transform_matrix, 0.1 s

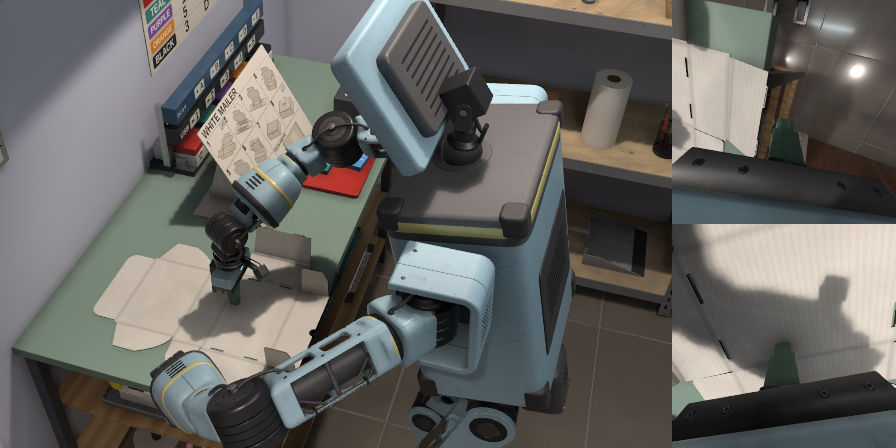R 516 14 15, -1 0 -100, -6 100 0, 0. L 437 331 29, 2 -26 -96, -5 96 -27, 0. Base. Camera -147 1141 1447, 26 -69 -68, -94 -35 1
right matrix: -0.998 -0.061 -0.005 0.516 -0.061 0.998 -0.004 0.014 0.005 -0.004 -1.000 0.015; gripper: 0.000
left matrix: -0.998 -0.054 0.020 0.437 -0.058 0.963 -0.264 0.331 -0.005 -0.265 -0.964 0.029; gripper: 0.000
base: 0.000 0.000 0.000

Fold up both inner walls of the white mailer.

right matrix: -0.998 -0.062 -0.009 0.513 -0.062 0.998 -0.004 0.018 0.010 -0.004 -1.000 0.013
left matrix: -0.998 -0.054 0.019 0.437 -0.057 0.963 -0.264 0.332 -0.004 -0.265 -0.964 0.028
